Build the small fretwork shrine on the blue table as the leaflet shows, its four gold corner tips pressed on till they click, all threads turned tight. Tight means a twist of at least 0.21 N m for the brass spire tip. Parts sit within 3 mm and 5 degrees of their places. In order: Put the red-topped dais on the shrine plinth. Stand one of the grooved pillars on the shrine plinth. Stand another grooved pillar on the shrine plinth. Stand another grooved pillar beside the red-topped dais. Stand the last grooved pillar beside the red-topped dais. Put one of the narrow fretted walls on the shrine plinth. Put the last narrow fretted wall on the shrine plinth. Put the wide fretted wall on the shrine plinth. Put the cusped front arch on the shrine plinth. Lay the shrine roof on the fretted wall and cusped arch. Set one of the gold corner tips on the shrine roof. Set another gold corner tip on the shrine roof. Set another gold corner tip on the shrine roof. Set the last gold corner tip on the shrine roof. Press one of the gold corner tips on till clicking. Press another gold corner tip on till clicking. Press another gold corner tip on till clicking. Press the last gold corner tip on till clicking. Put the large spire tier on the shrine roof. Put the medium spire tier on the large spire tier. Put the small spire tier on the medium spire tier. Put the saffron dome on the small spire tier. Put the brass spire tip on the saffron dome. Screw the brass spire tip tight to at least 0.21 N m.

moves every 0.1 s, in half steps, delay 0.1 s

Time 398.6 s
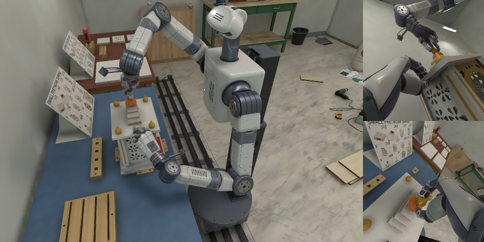C539 R441637463500600500457500590038t515520624i524573625m506573625r490539564l479539558e472572517 L450667433432526569518597481007t516461624i524439625m508439624r490457556l478458551e559710403

R501498503498386499500l500500501
R501498503499382502500e487496602
R502500501499384502500r500500501
R500500500500384500500r500500501e479524613
R500500500498382499500
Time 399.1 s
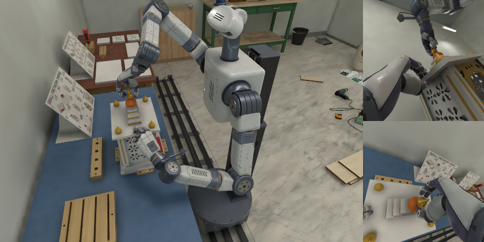C539 R441637463500600501401500515038t515520624i524573625m506573625r490540566l478539560e469571538 L451667433432526569518597481007t516461624i524439625m508439624r490457556l478458551e559709403

R499500502498384499500e475558612
R499500502498388499500
R499500502498390499500
R500500500498394499500
R498502499498396499500
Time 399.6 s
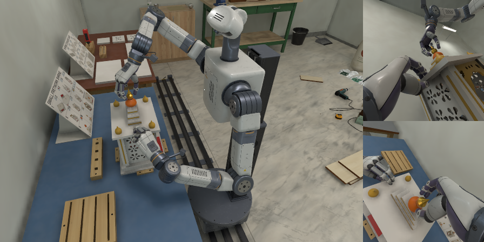C539 R441637463500600501433500425038t515520624i524573625m506573625r490540566l478539560e462585563 L451667433432526569518597481007t516461624i524439625m508439624r490457556l478458551e559710403

R497500501499398497500
R497500501501398498500
R500500500501394498500
R501502498499388497500e464558445
R500502500499384497500
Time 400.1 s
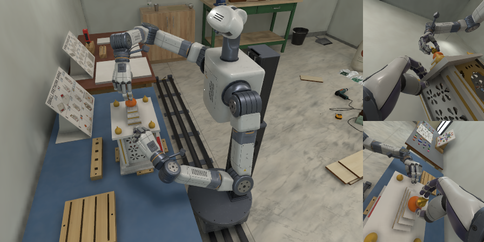C539 R441637464500600501517501402038t515520624i524573625m506573625r490540566l478539560e454605565 L450667433432526569518597481007t516461624i524439625m508439624r490457556l478458551e559710403

R500500500500382500500
R501500498500382500500e479520391
R501500498500380500500
R503500499503398499500
R502500501503440499500
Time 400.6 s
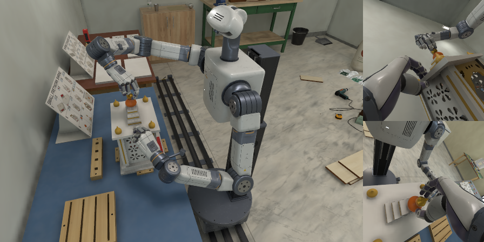C539 R441637463500600499593500463038t515520624i524573625m506573625r490540566l478539560e448613542 L450667433432526569518597481007t516461624i524439625m508439624r490457556l478458551e559709403

Re502494477
R501500504502496501500
Rt500504500i500496500m500496500
hold
R501500498i500496500m501496500
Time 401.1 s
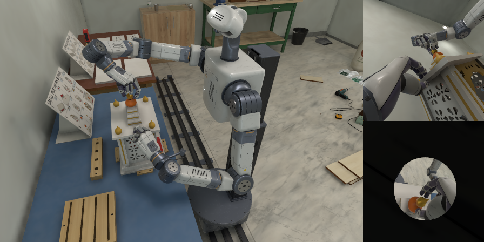C539 R441637464501600500598499479034t515522624i524571625m506572625r490540566l478539560e448613534 L450667433432526569518597481007t516461624i524439625m508439624r490457556l478458551e559709403

Rt500503500i500496500m501496500
Rt500503500i500496500m500496500
Ri500496500m500496500
Rt500503500i500496500m500496500
Rt500499500i500496500m500496500
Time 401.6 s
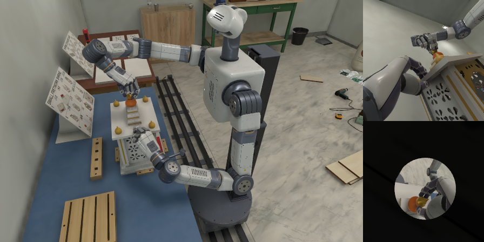C539 R441637463500600500598500479024t515526624i524565625m506565625r490540566l478539560e448612534 L450667433432526569518597481007t516461624i524439625m508439624r490457556l478458551e559709403

Rt500499500i500501500m500501500
Rt501506499i499498499m500498499r500500499l501500499
Rt501515497i499494498m500495498r500500497l501500497 Li498512496
Rt502520494i499490497m499491496
Rr500500497
Rt501518495i499490497m499491497r500500497l501500497
R500500500500516500500
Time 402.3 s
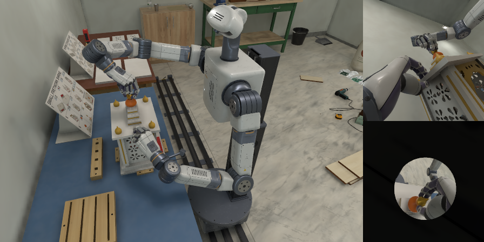C539 R441637463500600500598500479020t515529624i524564625m506563624r490540563l479539557e448612534 L450667433432526569518597481007t516461624i525439625m508439624r490457556l478458551e559709403

R500500500500560500500i498489497r500500497e500498559
R499500502499598502500i498490497r500500497l500500498
R501498503499614502500e511490612
R501500503500618500500
R500500500498618499500r500501498l500501498e529466599
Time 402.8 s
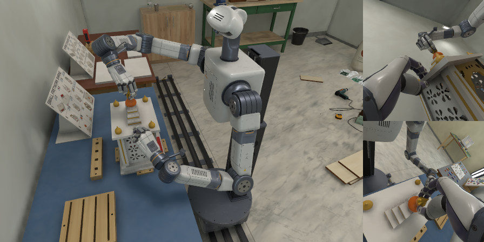C539 R441637464500600501564501423019t514528624i524563625m505563625r490539559l479539553e449612549 L450667433432526569518597481007t516461624i525439625m508439624r490457556l478458551e559710403

R501500498498616499500
R503498499497612501500e540434561
R502500501497606501500t504518494r500501499l500501499e544418537
R500500500499602502500
R501500498500598500500
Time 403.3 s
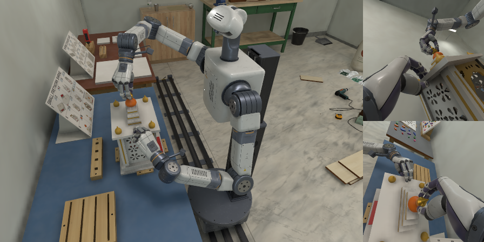C539 R441637464500600500473500404019t514528624i524563625m505563625r490541557l478541551e457598568 L450667433432526569518597481007t516461624i525439625m508439624r490457556l478458551e559709403

R501500498500600500500r499502499l500501500e533420467
R501498498500606500500
R503498499500610500500e531420424
R501500498500614500500
R501500498500616500500e530438390
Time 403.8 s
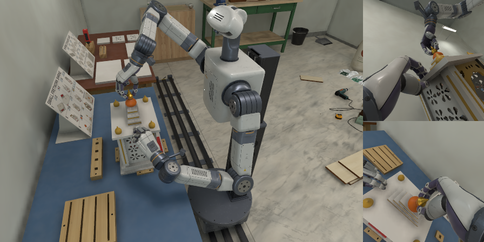C539 R441637464501600500408500462019t514528624i524563625m505563625r490543556l478542551e466578558 L450667433432526569518597481007t516461624i525439625m508439624r490457556l478458551e559710403

R501498498502620501500
R501498498502620501500
R501500498503618499500e520486384
R501500498503620499500
R503498499503622499500
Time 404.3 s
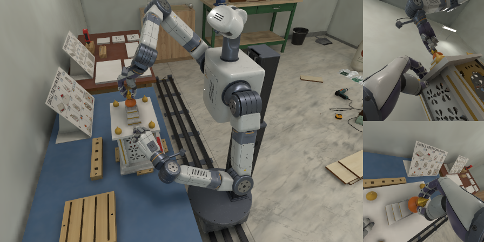C539 R440637464500600499419500559019t514528624i524563625m505563625r490543556l478542551e472568532 L450667433432526569518597481007t516461624i525439625m508439624r490457556l478458551e559709403

R503500499501598498500
R503500499501554498500
R504498501501518498500
R504498501
hold
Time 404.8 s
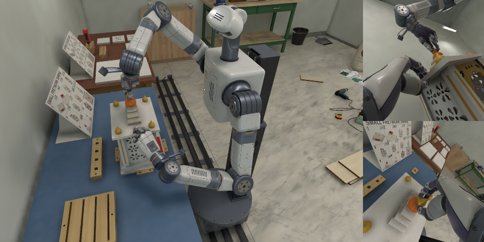C539 R441637464499600500462500593019t514528624i524563625m505563625r490543556l478542551e473571517 L450667433432526569518597481007t516461624i525439625m508439624r490457556l478458551e559709403

hold
hold
R503498499
hold
hold
hold
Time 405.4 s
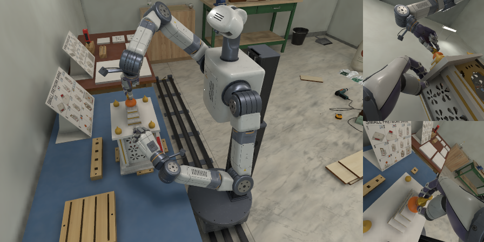C539 R441637463500600500462500593019t514529624i524563625m505563625r490543556l478542551e473571517 L450667433432526569518597482007t516461624i525439625m508439624r490457556l478458551e559709403

Rt503510497i499494498m500496498
Rt500501500i500499500m500499500
Rt500498500i500502500m500502500
Rt500496500i500504500m500504500
Rt500493500i500508500m500508500r500499502l500499501
Rt501494500i500508500m501509500r500499504l501498503
Ri500505500m501506500l501498506
Rm501502500r500499506l500499504
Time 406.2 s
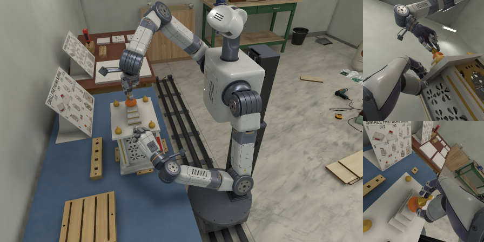C539 R441637463500600500462500593036t514521624i524572625m506572625r490541559l478540553e473571517 L451667433433526569518597481007t516461624i525439625m508439624r490457556l478458551e559709403

Rt501500501
Rr500499505l500500502
R500500500500480500500i499500500r500500502
R500502500500438500500r500500502
R499500502500400500500l501500501
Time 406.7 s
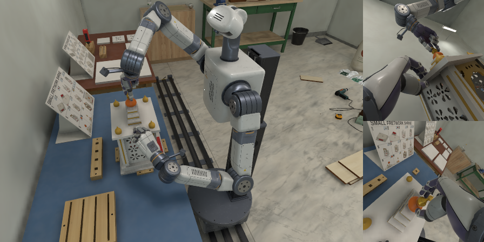C539 R441637463500600500454500589037t515521625i524573625m506573625r490540565l478540558e472571517 L450667433433526569518597482007t516461624i525439625m508439624r490457556l478458551e559709403

R501498503500384500500
R501498503498382499500l500500501e484502605
R502500501498384499500
R502500501500382500500l500499501e478530615
R499500502500384500500
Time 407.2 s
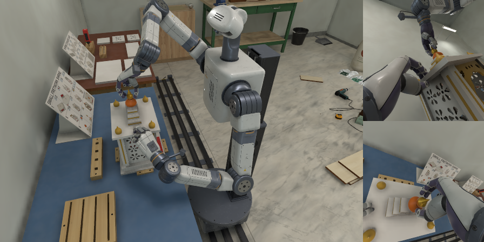C539 R441637463500600500400500509037t515521625i523573625m506573625r490540566l478540559e469571540 L451667433432526569518597481007t516461624i525439625m508439624r490457556l478458551e559709403

R499500502498384499500e475562608
R499502502498388499500
R499500502498392499500
R500500500499396497500
R498500499499396497500
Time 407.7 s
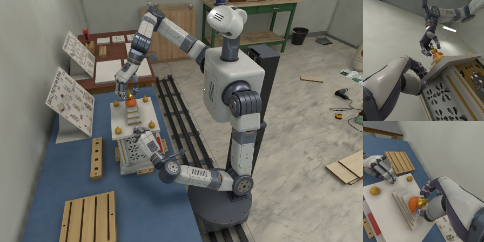C539 R441637463499600501438500422037t515521625i523573625m506573625r490540566l478539559e462586564 L451667433432526569518597481007t516461624i525439625m508439624r490457556l478458551e559710403

R497502501499398497500
R497502501499398497500
R500502500499394497500
R501500498498386499500e464556439
R501500498500382500500
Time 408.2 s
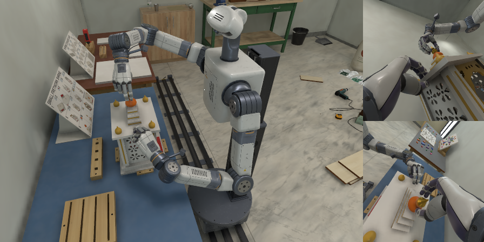C539 R441637463500600501523501403037t515521625i523573625m506573625r490540566l478539559e453606564 L450667433432526569518597481007t516461624i525439625m508439624r490457556l478458551e559710403

R501500498501382498500
R500502500501382498500e482516390
R500500500501382498500
R502500501502410501500
R503500499502454501500
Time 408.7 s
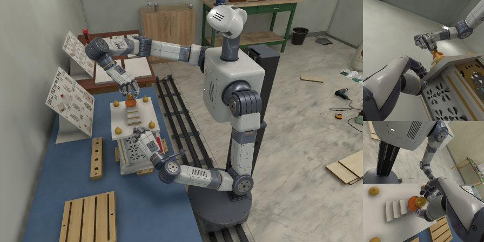C539 R441637463500600499595499468037t515521625i523573625m506573625r490540566l478539559e448612540 L450667433432526569518597481007t516461624i525439625m508439624r490457556l478458551e559709403

hold
Rt500502500m500499500
Rt500506500i500496500m500495500
hold
Rt500506500i500496500m500495500
